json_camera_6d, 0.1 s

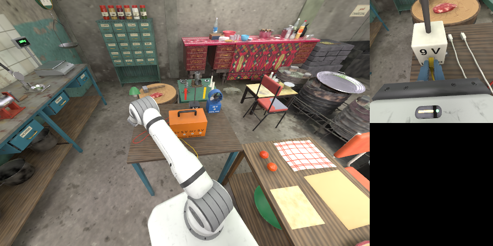R -358 -56 1054, -11 -17 98, 99 -9 10, 12. Base. Camera 757, 0 -71 -71
{"arm": {"position": [-0.358, -0.056, 1.054], "rotation": [-0.070, -0.982, -0.177, 0.992, -0.088, 0.096], "gripper": 0.012}, "base": [0.000, 0.000, 0.000]}

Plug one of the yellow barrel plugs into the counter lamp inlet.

{"arm": {"position": [-0.358, -0.056, 1.052], "rotation": [-0.070, -0.982, -0.178, 0.991, -0.088, 0.096], "gripper": 0.022}, "base": [0.000, 0.000, 0.000]}
